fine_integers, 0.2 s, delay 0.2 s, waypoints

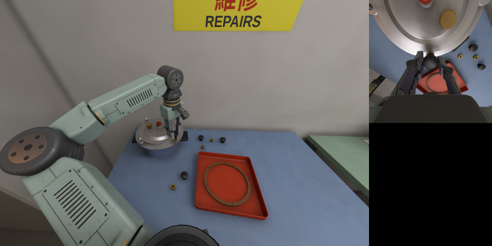R 667 23 183, 0 0 -100, 66 -75 0, 32. Base. Camera 242 -4 561, 79 -4 -61, -5 -100 0
66680,2348,18297,29339,11133,-15,3212,0,0,0

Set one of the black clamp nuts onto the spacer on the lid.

66757,2265,18202,31243,-3094,-30,2276,-51,-6,0
